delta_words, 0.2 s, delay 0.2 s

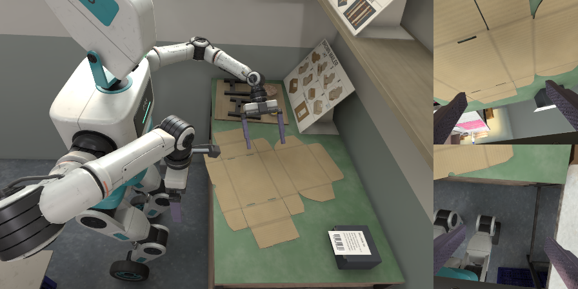R -61 678 399, 0 100 0, -6 0 -100, 128. L 244 793 714, 19 63 -75, 98 -10 16, 128. Base. Camera 897, 4 75 66, 100 -6 0

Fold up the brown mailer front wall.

R right 0 L right 9 down 21 away 24 ccw 5 tipleft 3 B500500500
